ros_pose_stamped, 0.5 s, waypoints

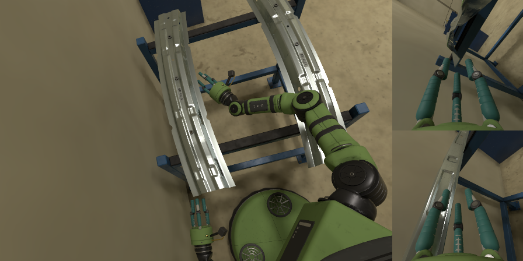R 693 -424 781, 96 -27 -9, -28 -82 -49, 36. L 422 46 781, 63 -77 0, -64 -52 -56, 36. Camera 286 -8 1731, 29 -19 -94, -84 -53 -16
right_pose: {position: {x: 0.6927, y: -0.4244, z: 0.7808}, orientation: {x: -0.682, y: 0.285, z: -0.669, w: 0.081}}
right_gripper: {position: 0.0355}
left_pose: {position: {x: 0.4221, y: 0.0462, z: 0.7812}, orientation: {x: 0.524, y: -0.477, z: 0.698, w: 0.103}}
left_gripper: {position: 0.0356}

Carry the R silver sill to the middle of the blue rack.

right_pose: {position: {x: 0.7223, y: -0.4123, z: 0.7729}, orientation: {x: -0.694, y: 0.277, z: -0.658, w: 0.097}}
left_pose: {position: {x: 0.4493, y: 0.0179, z: 0.7754}, orientation: {x: 0.514, y: -0.495, z: 0.693, w: 0.106}}
